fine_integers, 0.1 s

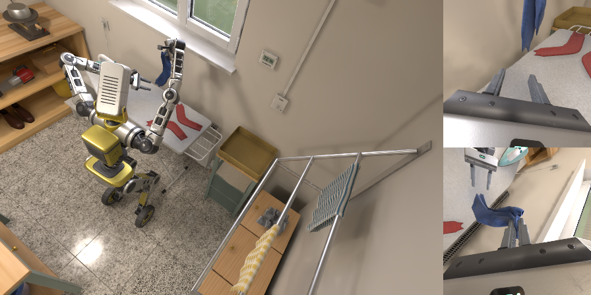R 559 38 1288, 31 64 -70, 31 63 71, 7. L 505 154 998, 63 -64 -44, -78 -55 -31, 49. Base. Camera -514 -780 2195, 58 16 -80, 48 -86 18
55894,3842,128754,6274,26798,11188,713,50482,15423,99770,20858,-13505,15146,4896,0,0,0

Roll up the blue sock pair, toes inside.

55364,4663,129007,6262,26796,11190,740,50485,15449,99785,20859,-13491,15151,4896,11,1,5
